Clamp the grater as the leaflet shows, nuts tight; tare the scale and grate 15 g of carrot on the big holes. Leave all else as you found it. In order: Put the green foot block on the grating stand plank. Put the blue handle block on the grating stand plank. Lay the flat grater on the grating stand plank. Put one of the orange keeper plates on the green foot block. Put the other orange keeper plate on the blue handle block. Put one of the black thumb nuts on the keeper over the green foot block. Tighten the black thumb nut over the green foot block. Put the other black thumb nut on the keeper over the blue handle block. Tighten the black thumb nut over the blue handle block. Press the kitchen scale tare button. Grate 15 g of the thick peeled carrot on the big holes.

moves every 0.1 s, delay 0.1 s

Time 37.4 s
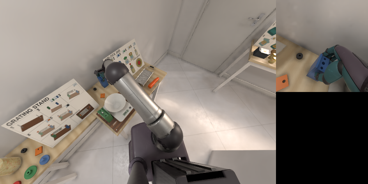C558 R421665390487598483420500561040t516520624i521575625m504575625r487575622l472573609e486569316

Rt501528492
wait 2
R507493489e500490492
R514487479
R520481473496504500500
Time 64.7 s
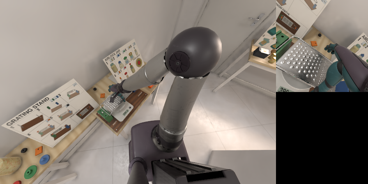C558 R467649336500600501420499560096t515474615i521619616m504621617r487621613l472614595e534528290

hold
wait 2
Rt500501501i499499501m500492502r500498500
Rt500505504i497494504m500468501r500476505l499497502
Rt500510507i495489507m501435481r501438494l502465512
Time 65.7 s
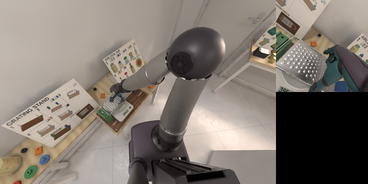C558 R467648336500600501420500560074t517486622i516604624m506546584r489543583l477545589e535527289

Rm500499495r501500498
Rr501500498l501500496
R501497499t500505501i499495500r500500496
R501487499t500512501i499489500
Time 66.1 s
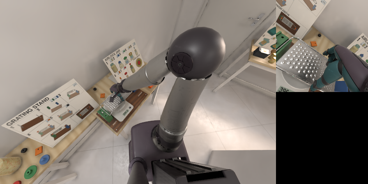C558 R467648336500600501420500560070t515488623i516601625m506544575r490540569l479539560e535527289

R499474501t500514501
R491462505t500512497i500495497
R479458511500499500500t500510491i500492487
R465469519499495501500t501513483i501488482
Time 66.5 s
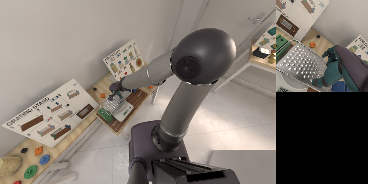C558 R467643336500600501420500560048t515503624i515590625m506544575r490540566l479539559e537526284

R453486526498491501500t501510490i501493492
R447503530497487502500t499505498i500497499m501500498r500501499l500501499
R444515532497483502500t499499499i500501500m501500500r500501500l500501500
R445523531496481503500t499503498i500496496m500500499r500500499
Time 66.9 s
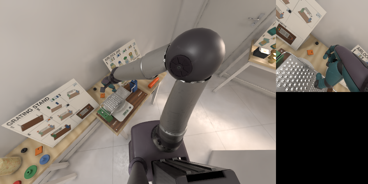C558 R454636343500600499416500554030t516516611i515579613m506544574r490540566l479539559e533528290

R447530530496481503500t500508497i501492496m500500497r500500497l500500498
R451536528496481503500t500500497i500500497m500500501r500500501l500500501
R455542526496480502500t501501497i500500498m500500501r500500501l500500501
R460549522496480502500t501496498i500505499m500500502r500500502
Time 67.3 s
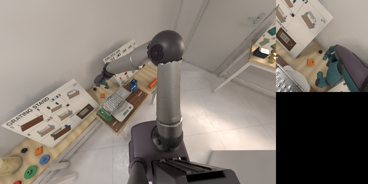C558 R437644352498600494407500535023t515520609i516573608m506543572r490540564l478539558e526540313

R466555519496480502500
R473560515496480502500
R480563512495480502500
R487566508495480501500
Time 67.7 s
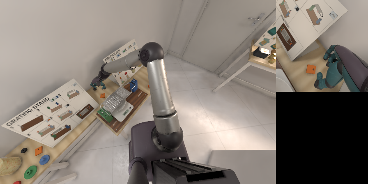C558 R425660358499599489401501514029t516516607i516578607m506543574r490540566l478540559e520559331

R492566505495481501500
R496559502496484500500
R499547500497487500500
R501530499
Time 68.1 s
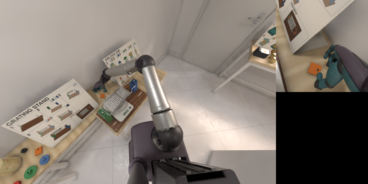C558 R422682360502599483400500492029t516516607i516578607m506543574r490540566l478540559e515586343

hold
R501506499500498501500
R501501500
hold
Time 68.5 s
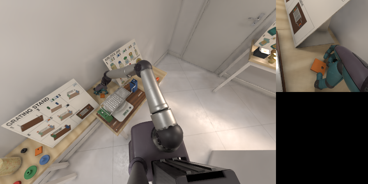C558 R422688360503598483401500487029t516516607i516578607m506543574r490540566l478540559e515590344

hold
R501503498t500501500i500499500
R501506498
R501509498
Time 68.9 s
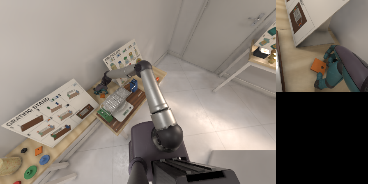C558 R422688361502598483401500486029t516516607i516578607m506543574r490540566l478540559e515590345

R501509498
R501508498
R501506498
hold
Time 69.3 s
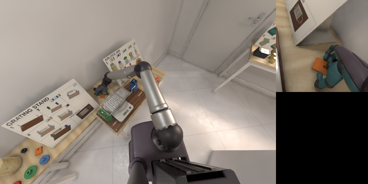C558 R422691360502598483401500486028t516517607i516577607m506543574r490540566l478540559e515592345

hold
Rt500505500i500495500
hold
R501500499500501500500t500505500i500495500
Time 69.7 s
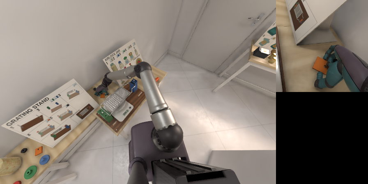C558 R422692360502598483401500486025t516519607i516574607m506543574r490540566l478540559e514593345

Rt500501500i500500501
Ri500498500m500500499r500500499
R501500499500500500500t500503499i501496498m500500497r500500497l501500497
hold
Rt501505499i501495499m500500497r500500497
